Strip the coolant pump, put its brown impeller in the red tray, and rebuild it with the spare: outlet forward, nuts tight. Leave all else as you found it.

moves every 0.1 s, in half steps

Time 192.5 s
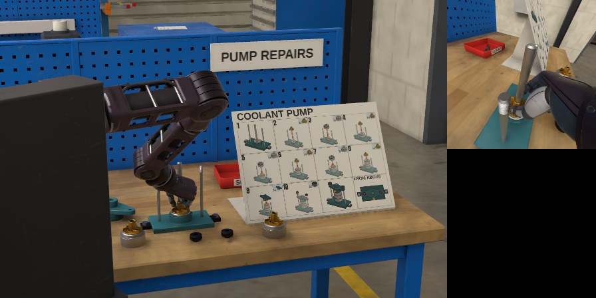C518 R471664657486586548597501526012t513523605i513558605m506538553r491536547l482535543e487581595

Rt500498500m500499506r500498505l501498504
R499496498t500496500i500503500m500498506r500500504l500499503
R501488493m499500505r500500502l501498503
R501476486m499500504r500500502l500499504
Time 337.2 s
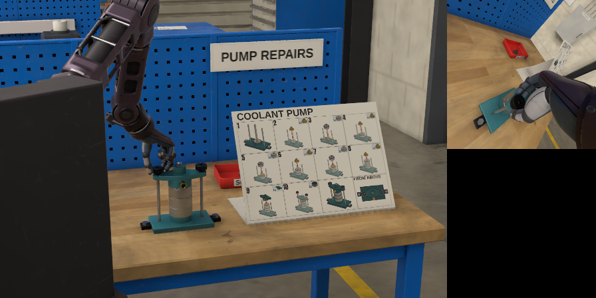C518 R457640655500600500566500575032t512517604i520561605m505561606r492534551l481534546e452537608

R496500497500384500500r500500503
R499498498500386500500l500500501
R500498500500384500500t501505500i499496500m500494500r500499503l501499503
R500500500500384500500
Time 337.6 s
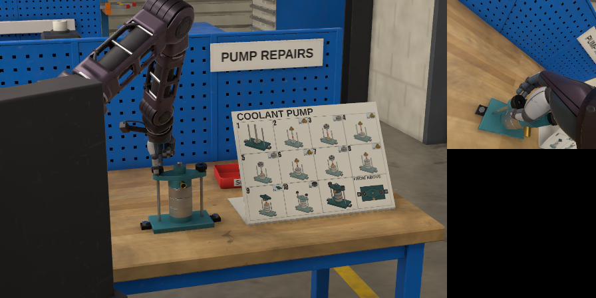C518 R457640654500600499488501599028t512519604i520559605m505559606r492534555l482533549e470540596

R500500500502386499500t501505500i500496500
R500500500502386499500t500505499i500499500m500498499
R500500500500400500500t500514496i499496499m500494497r500500498l500500498
R500500500498440501500t500521493i499491497m500491495
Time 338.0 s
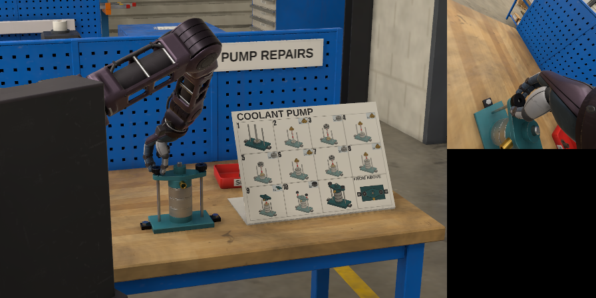C518 R457640654500600500424500565023t514521604i520558605m505557605r492534555l482533549e483554590

R497498499t500520493i499490497m500490496r500500497l501500498e510522502
R496498500500498500500t500521493i499489497m500489496l501500498
Rr500500498
R497498499500502500500r500500498l500500498
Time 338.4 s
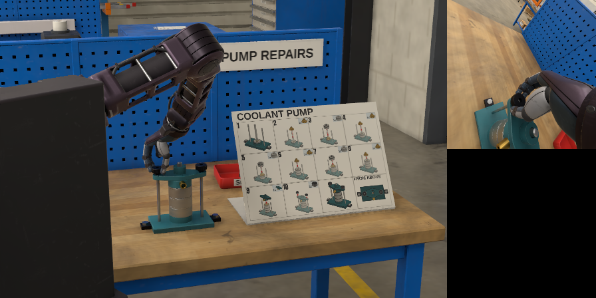C518 R457640654500600500421500562022t513522604i520557605m505556605r492534552l483533547e485556590

R496498500500534500500r500500498l500500498
R496498500500578500500
R496498500500608500500r500500498l500500498
R496498502500614500500
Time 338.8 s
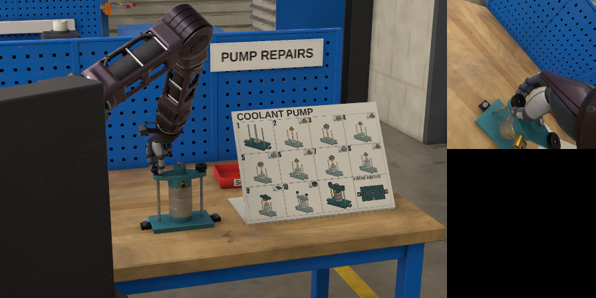C518 R457640654499600500467500594022t511522604i520556605m506556605r492533550l482533544e479547591

R498498501502616499500t503520494i498492498r500501498l500501499
R498498501502616499500t503519494m499491497l500501499
R498498501499616498500t504518495i498493498e399472565
R498498501500616500500t504517495i499493498m500492497r499501499l500501499e415490557
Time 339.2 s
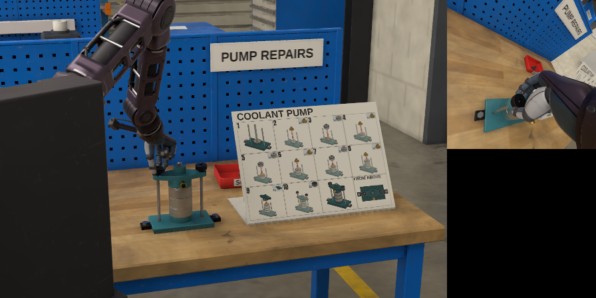C518 R457640654500600500538500592022t511521604i520556605m505556605r492534548l482534543e461537603

R498498501502614499500
R500498500500616500500t503516495i499494498
R498498501500616500500t503518495i499493498r500501499
R498498501500616500500t502520494m499491497
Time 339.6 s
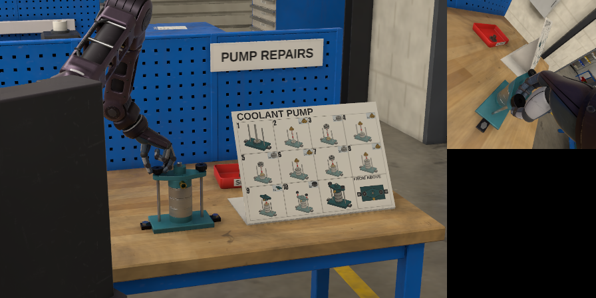C518 R457640654501600500597499524022t512521604i520556605m506556605r491535547l482535543e449540612

R497498499500610500500t503522493i498491497m499490496e486540533
R497498499501606502500t503520494i498492498m499491497e483540532
R497498499501578502500t501509498i499496499m500496499
R497498499501542502500t500499500i501500500m501500500e493518513
